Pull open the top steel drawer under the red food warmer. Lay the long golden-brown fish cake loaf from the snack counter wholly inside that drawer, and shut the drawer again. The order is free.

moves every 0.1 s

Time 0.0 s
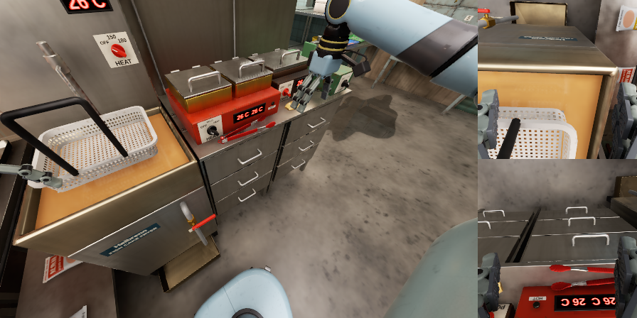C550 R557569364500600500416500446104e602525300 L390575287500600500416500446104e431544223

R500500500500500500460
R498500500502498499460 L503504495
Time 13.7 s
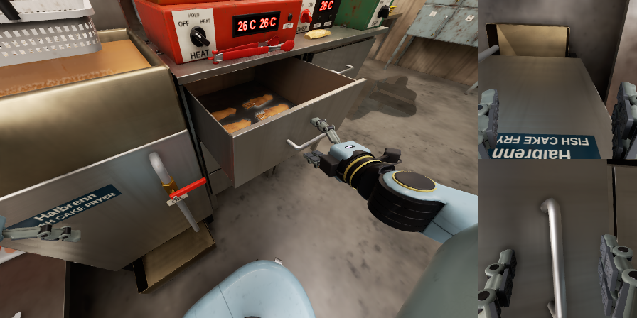C550 R549573328484532593515594470088e609525221 L404588264500600500416500445104e446554200

hold
hold
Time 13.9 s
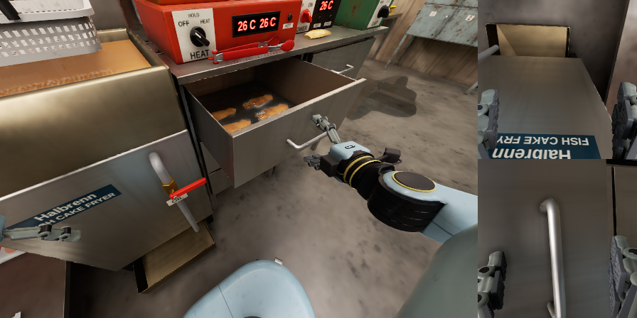C550 R549573328484532593515594470096e609525221 L404588264500600500416500445104e446554200

R501499497501501496500
R503498491501502491500
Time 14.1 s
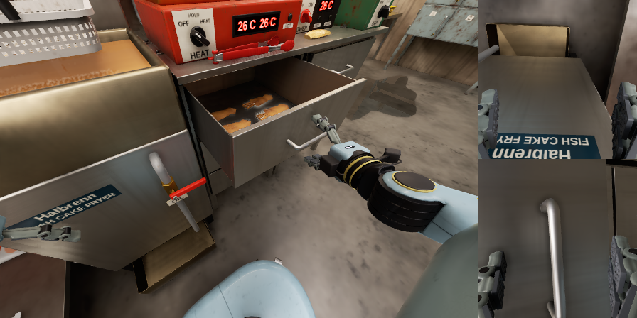C550 R549573328484532593517594471096e608525220 L404588264500600500416500445104e446554200

R507494487501504487500
R513487488501507485500
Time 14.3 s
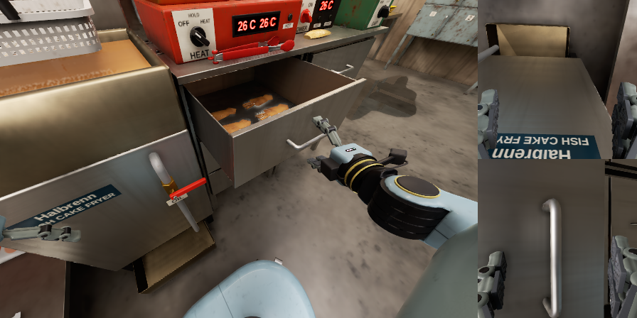C550 R551572325490533594524592471096e606525216 L404588264500600500416500445104e446554200

R518480492502508483500
R521475497502509482500
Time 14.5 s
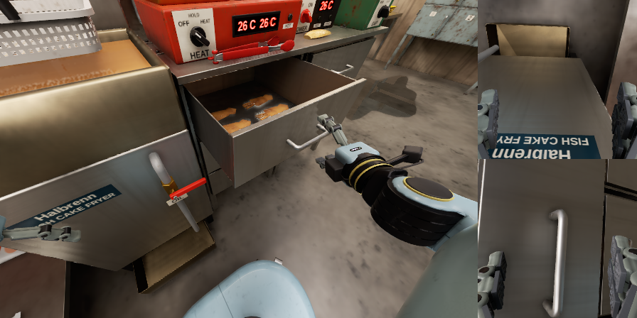C550 R554569323499532595533589470096e604524212 L404588264500600500416500445104e446554200

R523472504503509482500
R523470510503510483500
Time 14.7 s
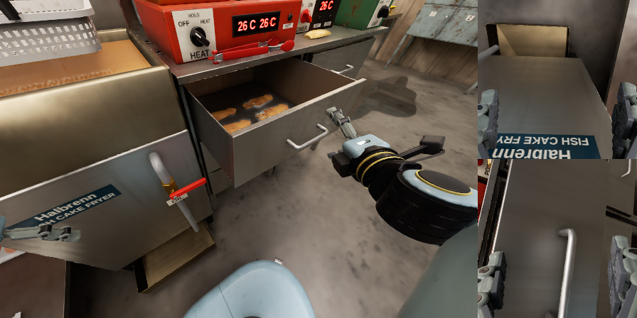C550 R559563323508531595543585469096e604523212 L404588264500600500416500445104e446554200

R522469516503509483500
R520467521502509482500
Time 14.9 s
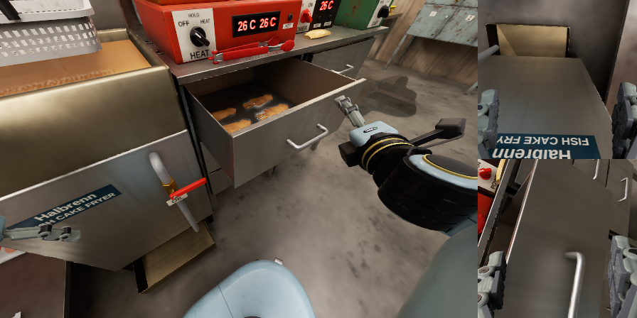C550 R563557326517528595551580467096e607524216 L404588264500600500416500445104e446554200

R518467527501509482500
R515467531501509482500
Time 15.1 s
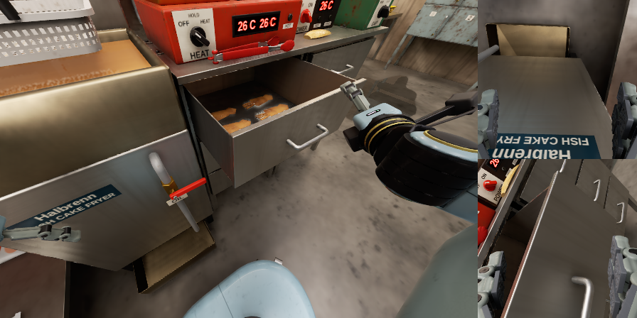C550 R566552330524525594557575465096e610526225 L404588264500600500416500445104e446554200

R512466536499509482500
R509466540497508482500
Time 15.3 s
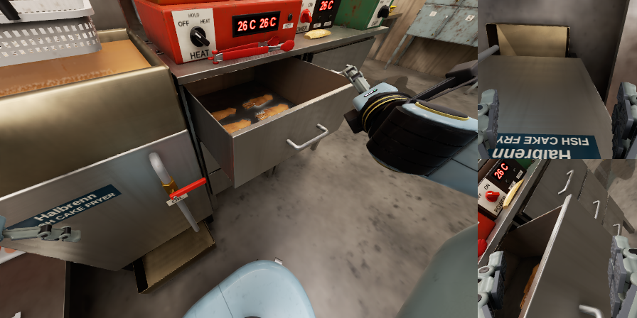C550 R570544338534521592565565461096e613528237 L404588264500600500416500445104e446554200

R505466545495507482500
R502468548493506483500
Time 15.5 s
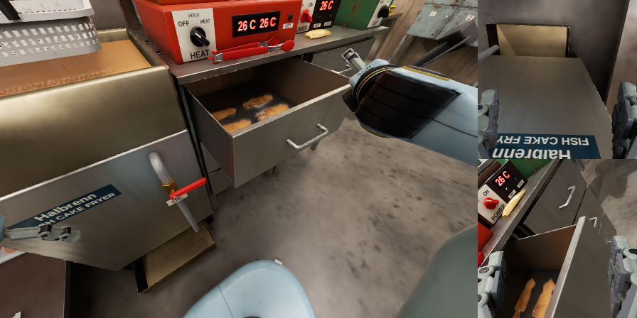C550 R571538347540520589571555456096e614530252 L404588264500600500416500445104e446554200

R500469550491505485500
R499471551489504487500
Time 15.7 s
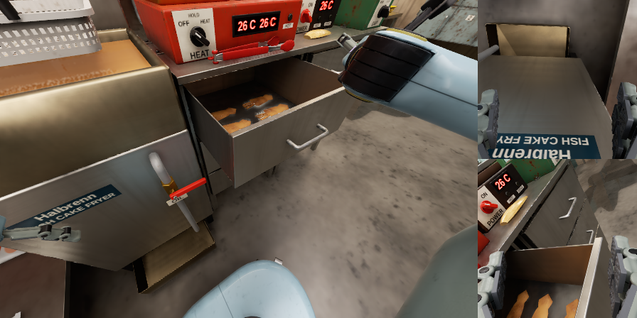C550 R571533354544520587574546451096e613530267 L404588264500600500416500445104e446554200

R498473552487503489500
R498476553486501490500
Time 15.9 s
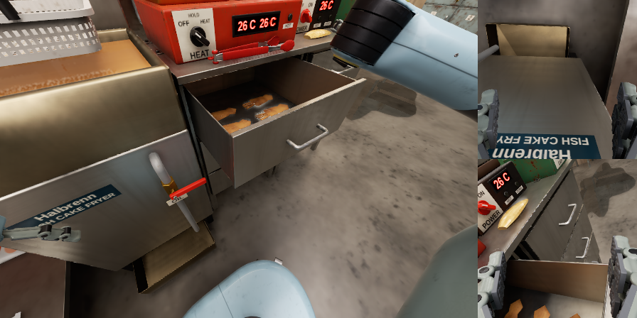C550 R571527367549525583577533445096e610529281 L404588264500600500416500445104e446554200

R500478553486500492500
R503480554485499494500
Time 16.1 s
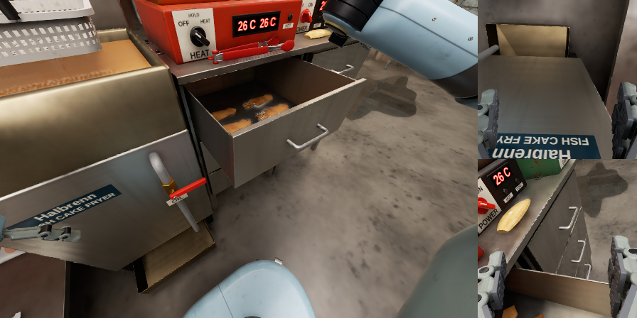C550 R570524375551529581578524443096e606527291 L404588264500600500416500445104e446554200

R504481555484497496500
R506483555484496497500
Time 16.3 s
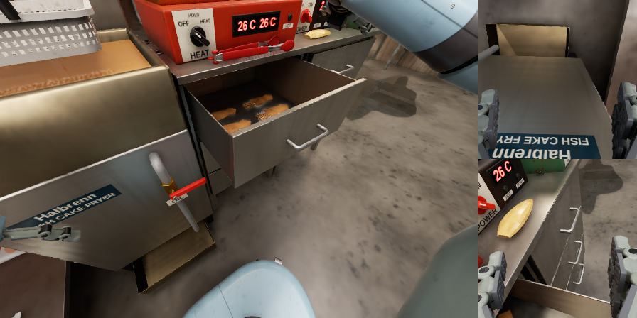C550 R571520386552536578579515441096e603524300 L404588264500600500416500445104e446554200

R507484555484495499500
R508485555484494500500
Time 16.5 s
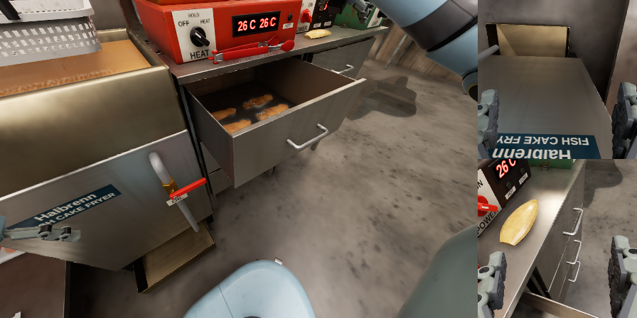C550 R573517397550544575581507442096e598521307 L404588264500600500416500445104e446554200

R508487553483493501500
R507491551483491501500
